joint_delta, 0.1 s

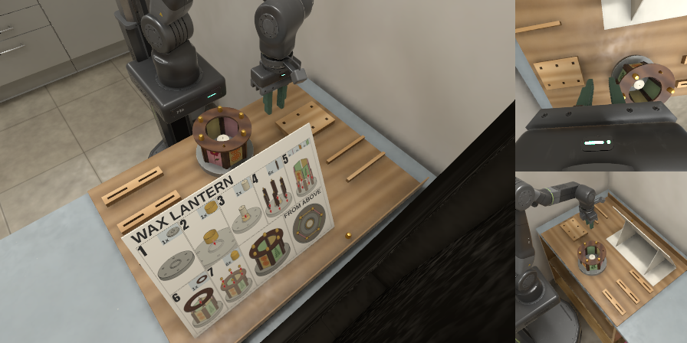R joints -16 25 90 -2 62 20, 515 53 202, 4 -1 -100, -6 -100 1, 28. Torso joints 462. Base. Camera 944 -339 760, -44 35 -83, 61 79 1

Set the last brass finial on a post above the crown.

R483556398496534533500 B500500500
